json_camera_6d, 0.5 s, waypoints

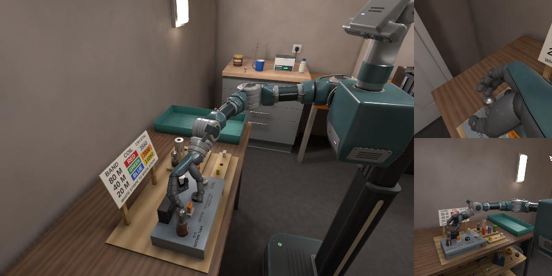R -48 175 614, 25 95 -19, -94 19 -29, 40, tips 15 19 124, 24 74 126, 7 75 126, -10 41 64, -22 39 58. Base. Camera 668, 0 -84 -54
{"arm": {"position": [-0.048, 0.175, 0.614], "rotation": [0.241, -0.253, -0.937, -0.938, 0.186, -0.291], "gripper": 0.040, "thumb": [0.015, 0.019, 0.124], "index": [0.024, 0.074, 0.126], "middle": [0.007, 0.075, 0.126], "ring": [-0.010, 0.041, 0.064], "little": [-0.022, 0.039, 0.058]}, "base": [0.000, 0.000, 0.000]}

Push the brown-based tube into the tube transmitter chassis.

{"arm": {"position": [-0.047, 0.180, 0.617], "rotation": [0.241, -0.253, -0.937, -0.938, 0.187, -0.292], "gripper": 0.040, "thumb": [0.015, 0.019, 0.124], "index": [0.024, 0.074, 0.126], "middle": [0.007, 0.075, 0.126], "ring": [-0.010, 0.040, 0.066], "little": [-0.021, 0.039, 0.059]}, "base": [0.000, 0.000, 0.000]}
